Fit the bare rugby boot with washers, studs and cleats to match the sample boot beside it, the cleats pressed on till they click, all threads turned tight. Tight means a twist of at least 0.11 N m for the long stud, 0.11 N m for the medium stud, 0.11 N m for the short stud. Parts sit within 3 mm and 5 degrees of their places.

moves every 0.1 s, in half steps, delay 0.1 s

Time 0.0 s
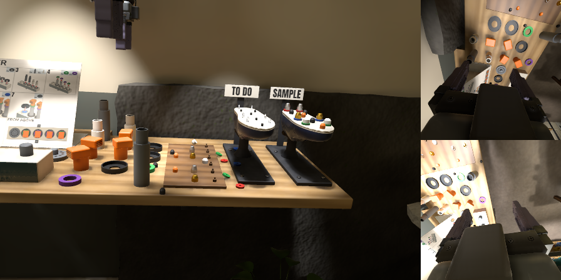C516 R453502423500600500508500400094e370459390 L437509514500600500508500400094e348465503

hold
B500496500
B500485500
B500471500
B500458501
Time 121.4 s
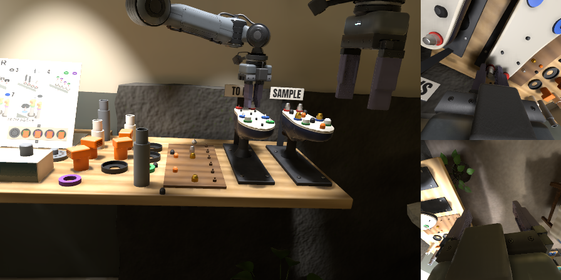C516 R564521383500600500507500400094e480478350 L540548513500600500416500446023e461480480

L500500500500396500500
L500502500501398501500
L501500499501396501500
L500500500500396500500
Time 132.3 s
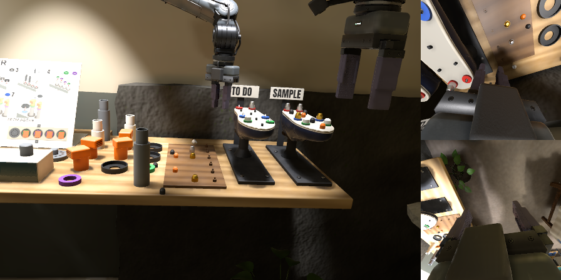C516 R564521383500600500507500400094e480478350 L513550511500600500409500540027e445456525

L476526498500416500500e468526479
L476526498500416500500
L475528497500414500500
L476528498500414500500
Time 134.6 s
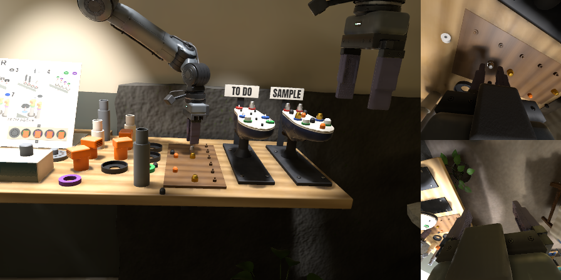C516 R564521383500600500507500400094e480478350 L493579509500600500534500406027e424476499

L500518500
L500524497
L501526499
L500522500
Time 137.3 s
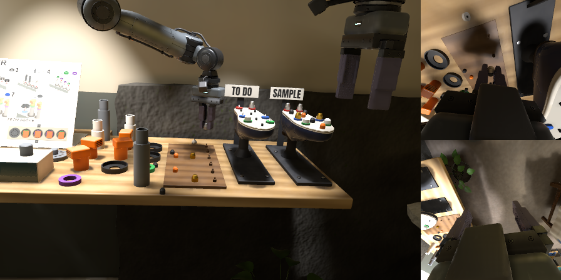C516 R564521383500600500507500400094e480478350 L505566510501600500596499470016e429484480

L531464503500414500500
L528464503501414501500
L528464503501412501500
L531464503500412500500
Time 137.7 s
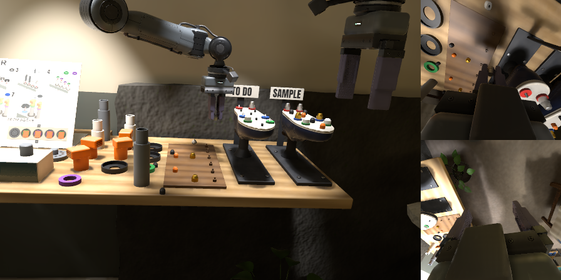C516 R564521383500600500507500400094e480478350 L511558511500600500593500537016e436486468

L531462503500414500500
L531462503501416501500
L533462504501416501500
L533460504500414500500
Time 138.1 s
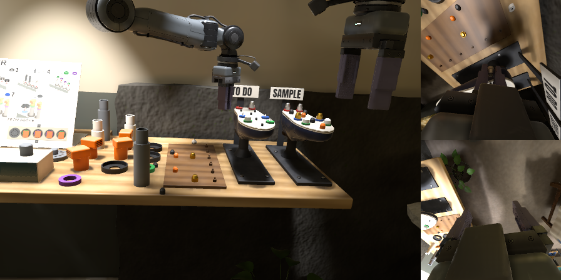C516 R564521383500600500507500400094e480478350 L518549511500600500550500587016e442486464

L535460504501420499500
L534462503501428501500
L531468503501442501500
L525476503500458500500
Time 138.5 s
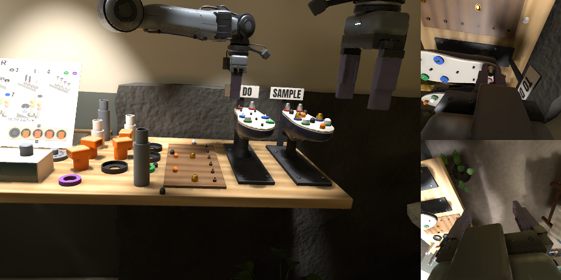C516 R564521383500600500507500400094e480478350 L526541512500600500493500600016e447486466

L517492500500476500500
L508504500500490500500
L501504501500496500500
L501502501
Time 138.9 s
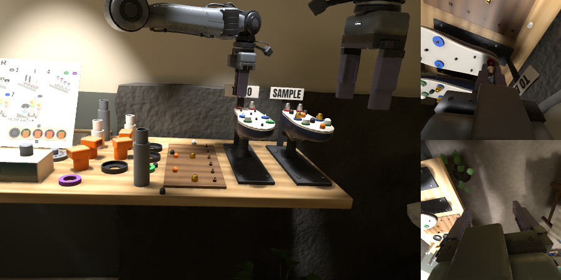C516 R564521383500600500507500400094e480478350 L529539512500600500477500597016e450485469

hold
L500500500
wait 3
L500502500
L500506500
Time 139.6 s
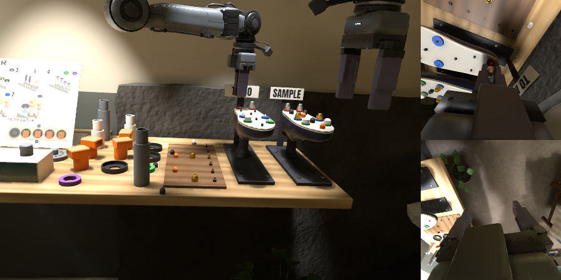C516 R564521383500600500507500400094e480478350 L529539512500600500476500597016e450485469

L500510500
L500510500
L500508500
L500508500
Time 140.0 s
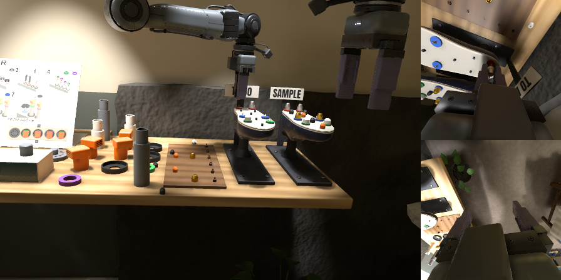C516 R564521383500600500507500400094e480478350 L529541512500600500476500597016e450485468

L500510500
L500510500
L500510500
L500510500
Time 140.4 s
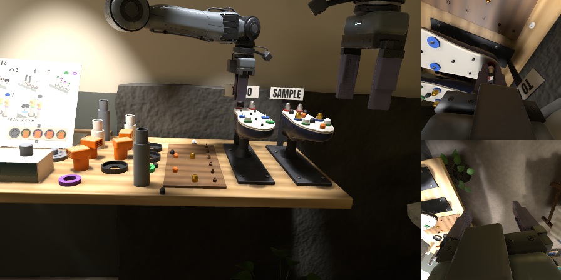C516 R564521383500600500507500400094e480478350 L529543512500600500476500597016e450485468

L500510500
L500510500
L500510500
L500510500
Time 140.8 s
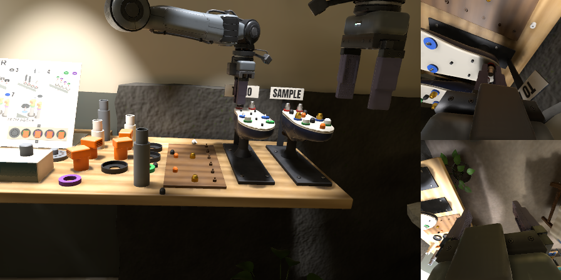C516 R564521383500600500507500400094e480478350 L529546512500600500476500597016e451485468

L499510499
L499510499
L499508499
L500500500
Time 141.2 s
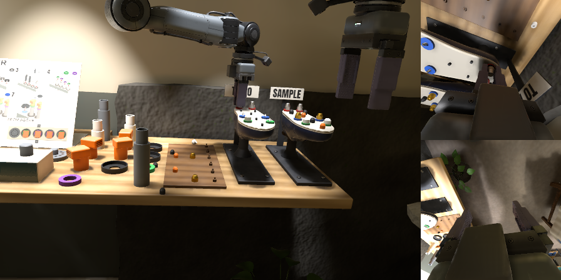C516 R564521383500600500507500400094e480478350 L529547512500600500476500597016e451485468

L499500499
hold
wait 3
L499500499500534500500
L499500499500570500500
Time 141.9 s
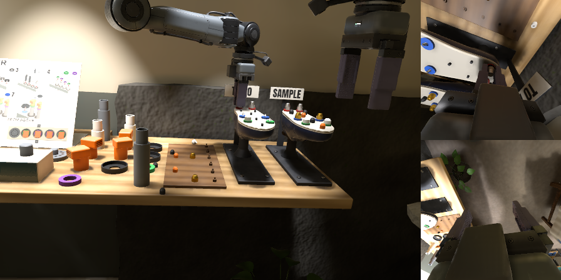C516 R564521383500600500507500400094e480478350 L529547512500600500476500597016e451485468

L499500499500590500500
L499500499500602500500
L499500499500606500500
L499500499500606500500
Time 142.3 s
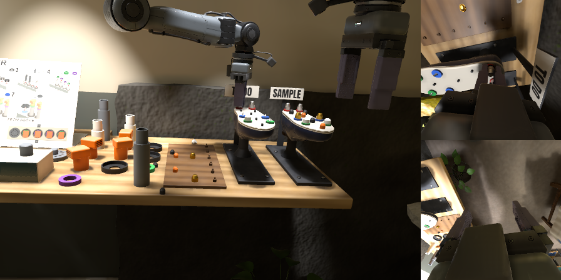C516 R564521383500600500507500400094e480478350 L529547512500600500539500592016e450485468

L499500499500608500500
L499500499500608500500
L499500499500608500500
L497502497500608500500
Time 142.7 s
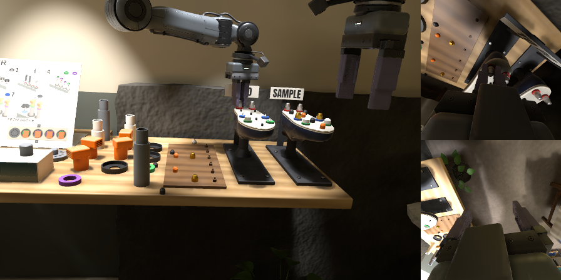C516 R564521383500600500507500400094e480478350 L529547513501600500594499534016e451485470

L497502497500606500500
L497502497501606501500
L497502497501606501500
L497502497500606503500e518490533
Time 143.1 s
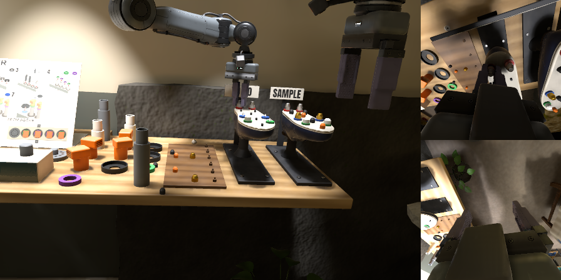C516 R564521383500600500507500400094e480478350 L529547513501600500589499454016e453484473

L497502497500606503500
L497502497500606503500
L497502497500606500500e506494517
L497502497500606500500e500500500
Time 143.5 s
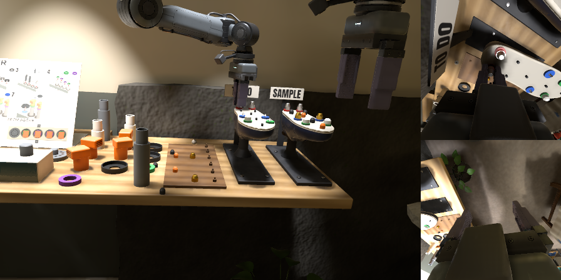C516 R564521383500600500507500400094e480478350 L529547512500600500527500404016e456482480

L497502497500606500500e500500500
L497502497501606501500e501498501
L497502497501606501500e500500500
L497502497500606500500e500500497
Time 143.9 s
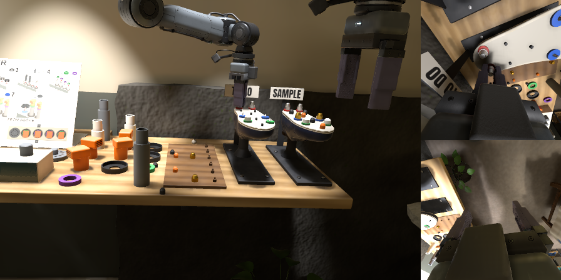C516 R564521383500600500507500400094e480478350 L529547512500600500448500415016e456482481

L499502499500604500500e500500497
L499502499500606500500e500500497
L499502499500606500500e499500496
L499502499500604500500e497500497
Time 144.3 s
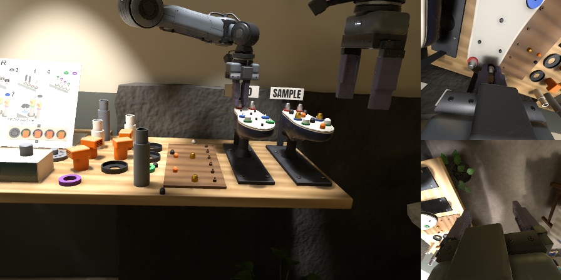C516 R564521383500600500507500400094e480478350 L529547512500600500402500480016e456482481

L499502499500604500500e500498503
L499502499500606500500e501498504
L499502499500606500500e499500501
L499502499500604500500e499500499
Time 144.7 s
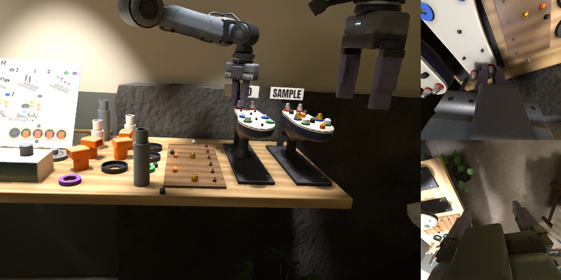C516 R564521383500600500507500400094e480478350 L529547512500600500413500549016e456481481

L499502499500594500500e499502499
L499502499500578500510e499500501
L499502499500546500507
hold
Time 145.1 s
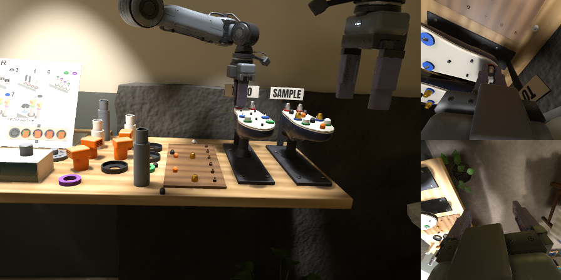C516 R564521383500600500507500400094e480478350 L529547512500600500476500597016e456481481

hold
hold
hold
L501498501500494500500
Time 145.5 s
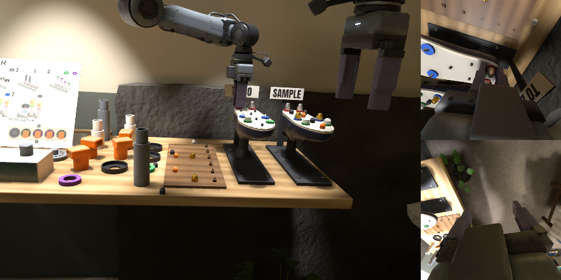C516 R564521383500600500507500400094e480478350 L529548512500600500482500598023e456481482

L500500500500466500500
L500500500500434500500
L500500500501412501500
L500500500501400501500
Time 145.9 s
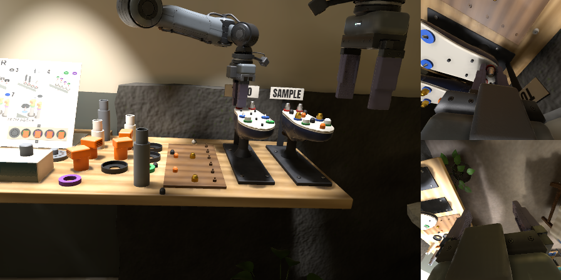C516 R564521383500600500507500400094e480478350 L529548512500600500458501591023e456482479

L500500500500396500500
L500500500501396499500
L500500500503396500500
L499500499500396500500
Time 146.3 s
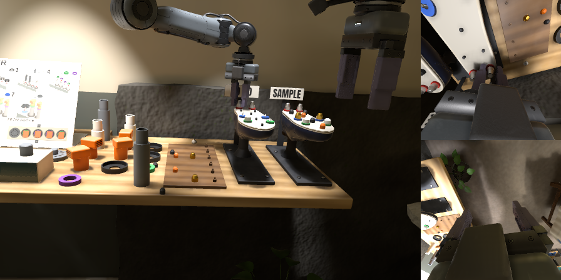C516 R564521383500600500507500400094e480478350 L529547512500600500406500533023e453484473

L500500500500396500500
L501500501500396500500
L500500500500396500500
L500500500501396501500
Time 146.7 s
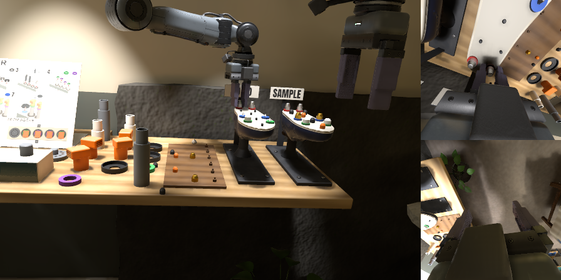C516 R564521383500600500507500400094e480478350 L529548512500600500411500455023e451485470

L500500500501396501500
L499500501500396500500
L500500500500396500500
L500500500500396500500
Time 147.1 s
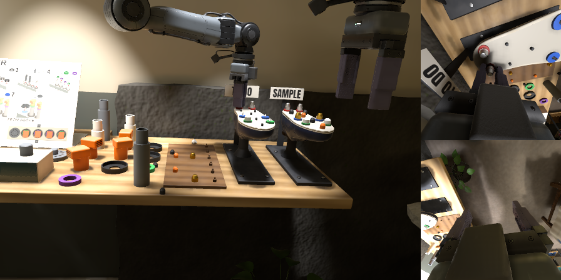C516 R564521383500600500507500400094e480478350 L529548512500600500471500404023e450485468

L500500500500396500500
L500500500501396501500
L501500499501396501500
L501500501500394500500
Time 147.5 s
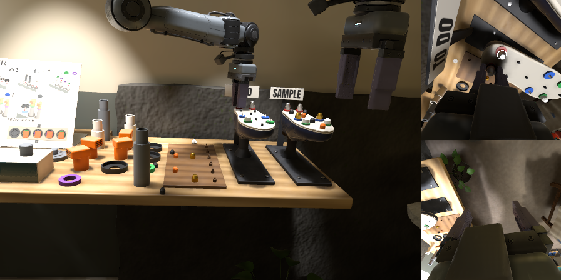C516 R564521383500600500507500400094e480478350 L529548512500600500549500413023e452485467

L500500500500396500500e525496500
L500500500500396500500
L500500500500396500500
L500500500500396500500
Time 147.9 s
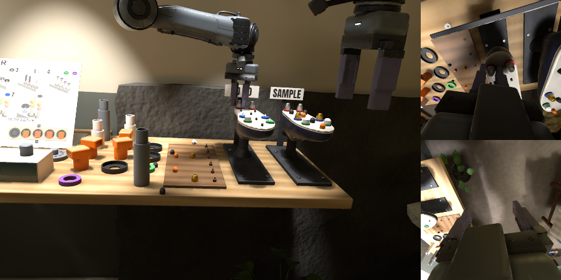C516 R564521383500600500507500400094e480478350 L529548512500600500597500476023e456484467

L500500500500396500500
L500500500499396501500
L500500500500396503500e527490499
L500500500501396501500e510496501
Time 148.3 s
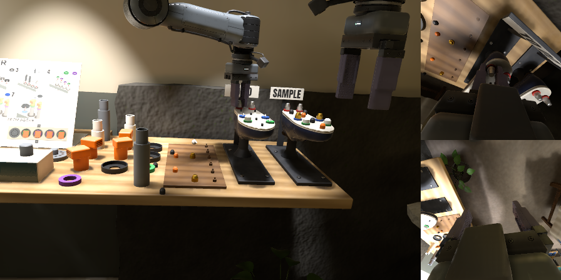C516 R564521383500600500507500400094e480478350 L529548512501600499584500554023e464482466

L500500500500396500500e500500500
L500500500500396500500e499502501
L499500501500406500500e497500503
L500500500500422500500e500500500
